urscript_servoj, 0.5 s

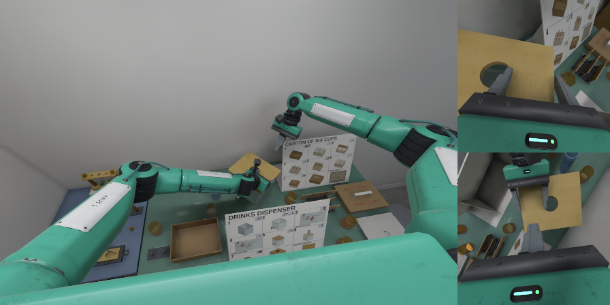R joints 72 48 -83 80 102 -86 79, 607 -295 333, -27 30 -92, 75 66 -1, 0. L joints 61 -2 -111 73 6 -31 -98, 558 -250 180, 48 -64 -60, -77 -63 7, 77. Torso joints 911. Base. Camera 134 -14 898, 64 -8 -76, -13 -99 0
servoj([1.2533, 0.8367, -1.4479, 1.4048, 1.7843, -1.5020, 1.3810]) # right
rq_move(255) # right
servoj([1.0622, -0.0372, -1.9344, 1.2795, 0.0967, -0.5339, -1.7177]) # left
rq_move(76) # left
set_torso([0.911])
set_base([0.000, 0.000, 0.0000])

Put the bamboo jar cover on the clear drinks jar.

servoj([1.2531, 0.8363, -1.4478, 1.4034, 1.7847, -1.5023, 1.3799]) # right
servoj([1.0523, -0.0434, -1.9322, 1.2461, 0.0805, -0.5143, -1.7179]) # left
rq_move(99) # left
set_base([0.000, 0.000, -0.0002])
